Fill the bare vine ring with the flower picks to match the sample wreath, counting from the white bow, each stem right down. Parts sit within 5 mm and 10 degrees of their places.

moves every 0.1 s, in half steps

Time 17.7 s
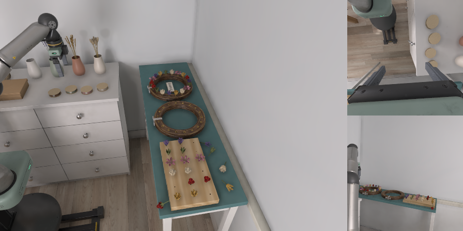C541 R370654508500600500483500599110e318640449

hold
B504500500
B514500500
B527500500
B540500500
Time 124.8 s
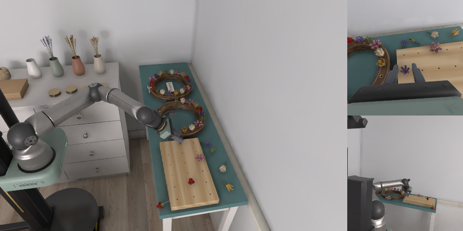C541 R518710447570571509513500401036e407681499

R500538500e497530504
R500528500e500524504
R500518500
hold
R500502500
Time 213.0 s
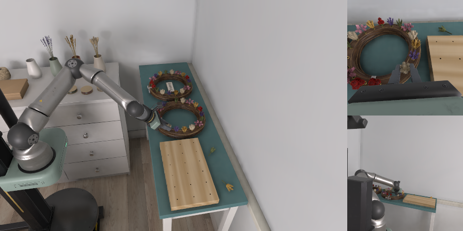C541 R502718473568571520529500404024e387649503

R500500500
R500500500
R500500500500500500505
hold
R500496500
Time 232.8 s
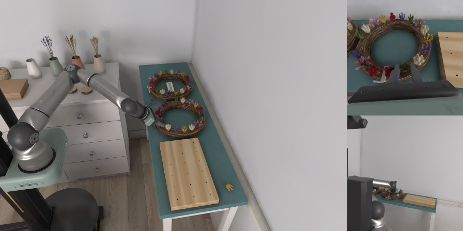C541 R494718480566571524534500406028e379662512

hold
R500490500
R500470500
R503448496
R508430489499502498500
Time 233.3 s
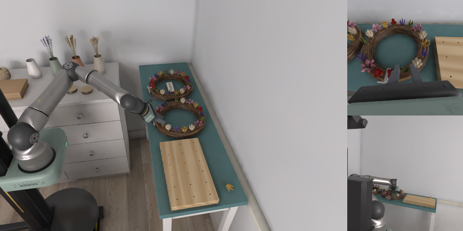C541 R495709479566571524534500406028e378658511

R524434468499508498517e516474483
R547456441500514500500e545490478
R565478423502518499500e564500471
R567490418501520497500e568506466
R566498416500520496500e565514468
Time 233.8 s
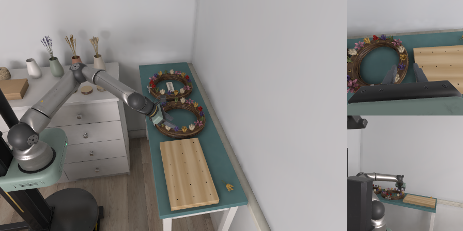C541 R509701461570570514519500402045e390655504

R566498416500520496500e566514463
R566500416501520497500e566516458
R567500418501520497500e564520457
R567500418499520498500
R566500416498520496500
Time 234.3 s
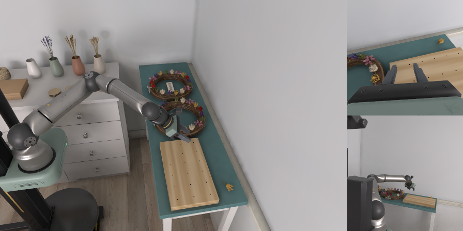C541 R528700438573568500500500400045e409659491

R566500416500520496500
R566500416501520497500e558524440
R566500416501520497500e556530437
R565500419498520496500
R565498419498520496500
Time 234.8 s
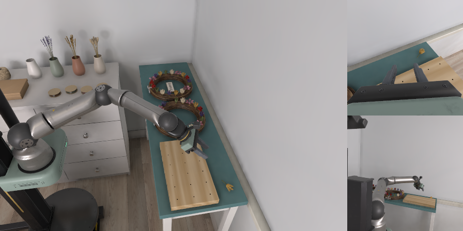C541 R546701414573566485480500402045e425666473

R567500418500520496500
R566504421500520496500
R559508426498518496500
R548516439499514498500
R535524458499510498500
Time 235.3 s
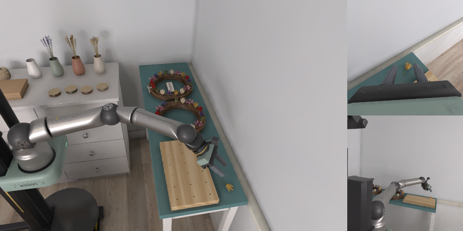C541 R562703394571565473464500407045e437674448

R521524479
R509516491499502498500
R501508497
R501504502
R501502502
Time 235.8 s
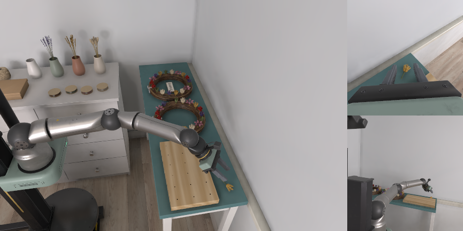C541 R564707392571564471463500407045e439677444

hold
hold
hold
R513510494499502498500
R524520486500504496500
R529536481500506496500
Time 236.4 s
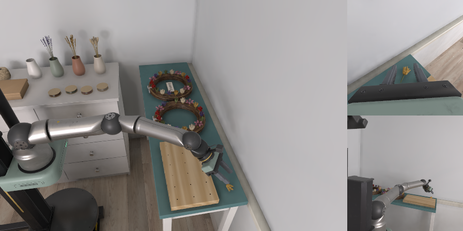C541 R567709391571563470461500408045e440679439

R529546486498506496500
R522554489
R512556492
R506546499
R502536499
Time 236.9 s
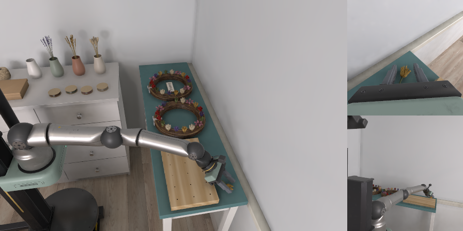C541 R571723388571562467459500409045e441688427

R500522500
R500512500
R500506500
hold
hold
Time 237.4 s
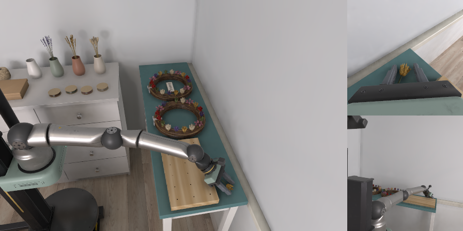C541 R571727388572562467459500409045e441690427

R500498500500502500497
hold
R500500500500500500497
hold
R500500500500500500497
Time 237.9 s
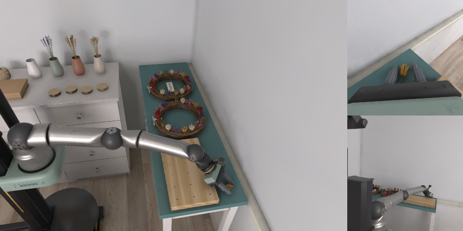C541 R571726388571562467458500409036e441689426

hold
R500500500500500500497
hold
R500500500500500500497
hold
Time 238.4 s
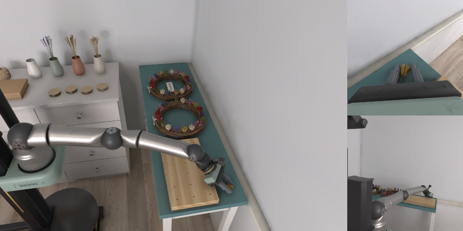C541 R571726388571562467458500409031e441689426

R500500500500500500497
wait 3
R500482500
R500460500
R498436501
R496426504500502500500
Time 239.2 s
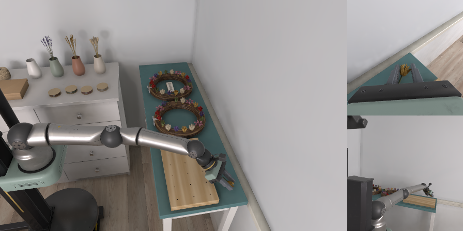C541 R571718388571562467458500409030e441685427

R474436520500516500500
R452460533500530500500
R442480544500534500500
R439492539500536500500
R439498544498538501500
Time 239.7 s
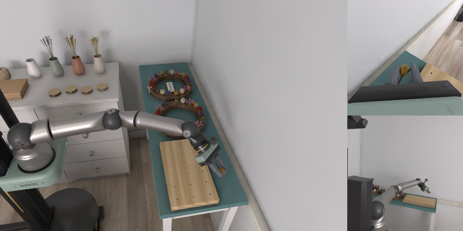C541 R561708396563562453440501420030e437683452

R439500544498538501500e479532566
R438502542498538501500
R438502542498538501500
R438500542500536500500
R440502541500536500500
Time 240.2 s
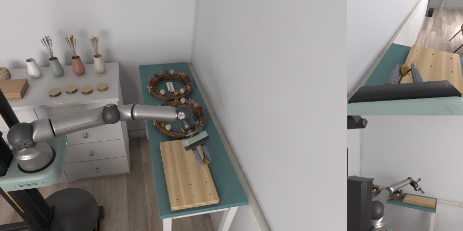C541 R542707409541562433415501448030e431689467

R439502544498538501500
R438502542499538503500
R439502544501536502500
R438502542500536500500
R438504542498538501500
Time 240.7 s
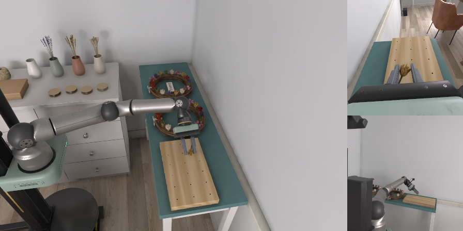C541 R527707420519562424403501477030e428691474

R441508543499538503500
R443520539501534502500
R450534534500530500500
R470544521500518500500
R490544507
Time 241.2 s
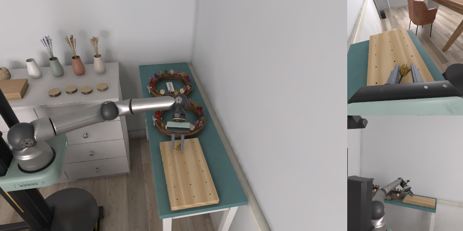C541 R512714430495562421400501507030e426694477

R498532501
R500516500
R502506499
R502504499
hold
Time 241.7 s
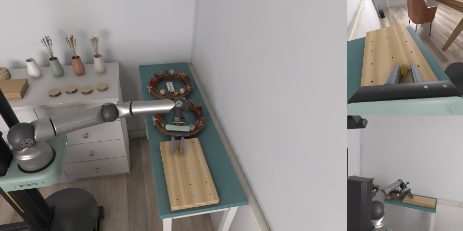C541 R512719431494562422400500508030e426696476

hold
R500500500500500500505
hold
hold
hold
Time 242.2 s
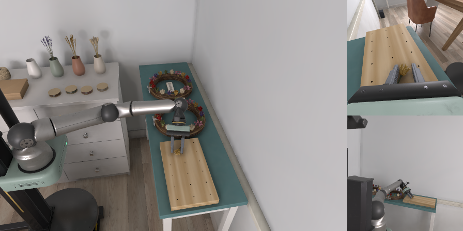C541 R512719431494562422400500508035e426696476

R500498500
R500482500
R500460500
R500434500
R499418498501502502506
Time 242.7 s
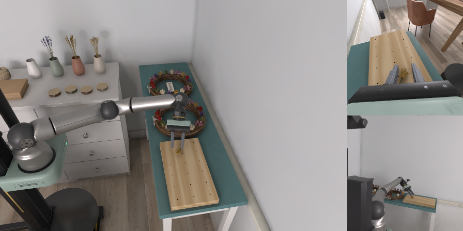C541 R512708431494562422400500508036e427691476

R500418500509504500500
R498430501519506497500
R498454501528508497500
R501478502534508497500
R501492502535508494500
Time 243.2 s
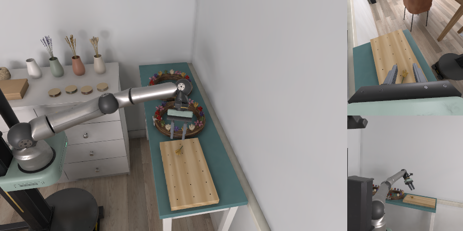C541 R512694431491578439401500514041e430674468

R499496503535510494500
R501498502535510494500
R501498502535508494500
R500500504534508492500
R501502502534510492500
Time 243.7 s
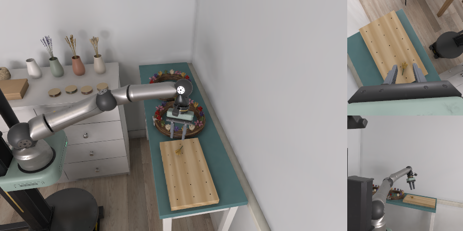C541 R512694432492594465403500522041e431665463

R501500502534510492500e500482487
R501500502533510490500
R501500502533510490500e491468495
R500500504535508489500
R501498502534508488500
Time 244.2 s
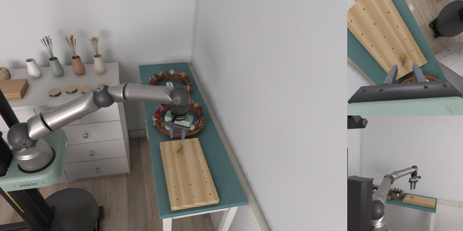C541 R512694432501600502405500532041e429658461

R502500504532510489500
R501500502532510489500
R501500502532508489500
R501500502531508487500
R501500502532510484500
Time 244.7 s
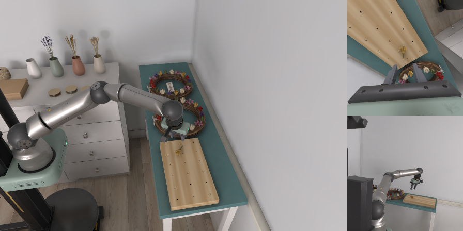C541 R512694433514594532409500540041e428653460

R500500504532510484500
R501502502530510485500
R501506502530508485500
R501508502530508485500e498494496
R501516502527508487500
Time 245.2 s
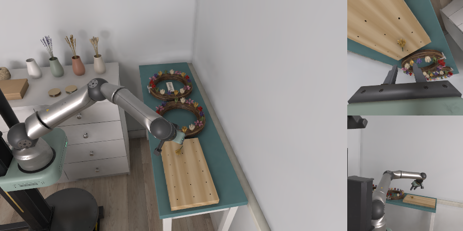C541 R513696434531577556413500549041e426648460

R501522502522506489500
R500518500512504492500
R500512500504502496500
R500506500
R500504500
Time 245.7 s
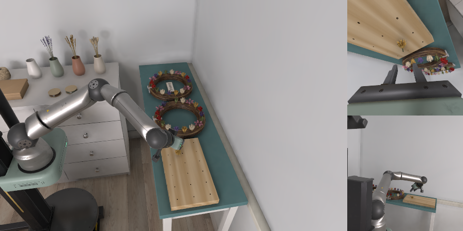C541 R513699434536571561414500551041e426649460

hold
hold
hold
R504510498
R506522499
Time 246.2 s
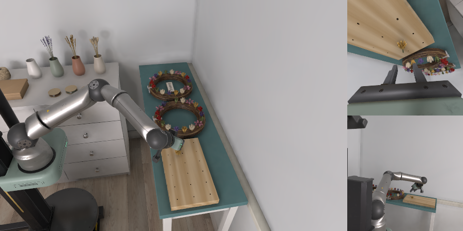C541 R513701434536571561414500551041e426649460

R506536499
R506548499
R505556497
R504556498500498500500e513534500
R502548499
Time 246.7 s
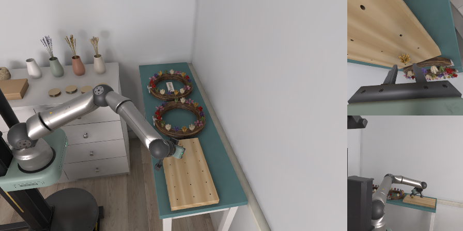C541 R515715433535571561413500550041e429656459

R500538500
R498522501
R500512500
hold
R500502500
R500500500500500500497
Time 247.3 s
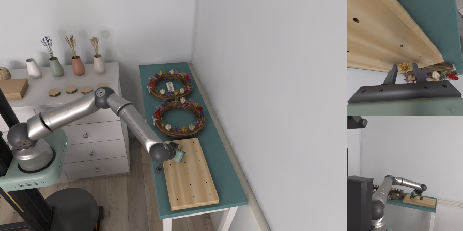C541 R515720433536571561413500550041e430659459

hold
hold
R500500500500500500497
hold
R500500500500500500497
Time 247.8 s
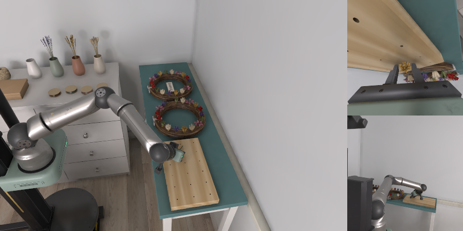C541 R515720433536571561413500550035e430659459

hold
R500500500500500500497
hold
R500500500500500500497
hold
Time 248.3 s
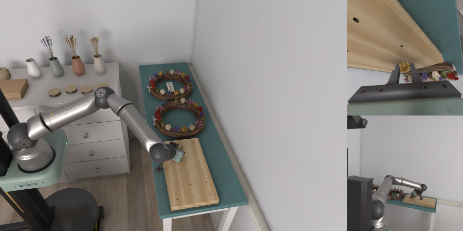C541 R515720433536571561413500550026e430659459

R500500500500500500497
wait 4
R500480500
R500456500
R498430501e488470499
R499412503e485464501
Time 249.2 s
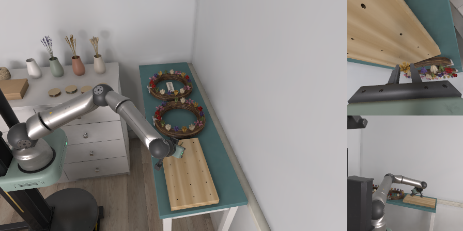C541 R515713433536571561413500550026e429654459

R499408516494492492500
R495418531488482481500
R493448553481472471500
R492476566475464463500
R492494573472462462500e467506563
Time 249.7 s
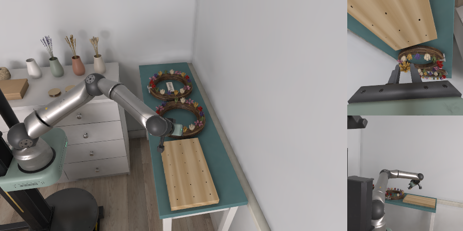C541 R513693445538571559408525530026e421646468

R491498572472462462500e465512564
R491500572472460460500e464512562
R491500572470460461500
R492500573471460463500
R491502572471462463500
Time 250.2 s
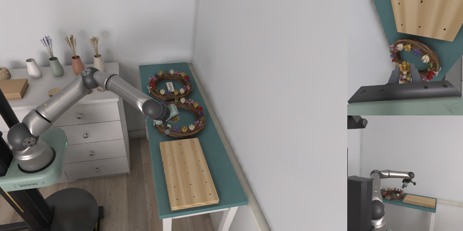C541 R510692465543572554421560483026e411649484

R491500572469462464500e460526555
R491500572467460465500
R492502571467460465500
R491500572467460465500
R490500574467460465500e460530542
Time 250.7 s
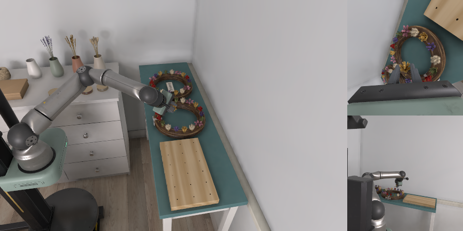C541 R508693485549573549460568439026e399656498

R491500572468462467500e462538541
R491500572466462468500e462536536
R491500572464460469500e467538532
R491500572464460469500
R492500573464462469500
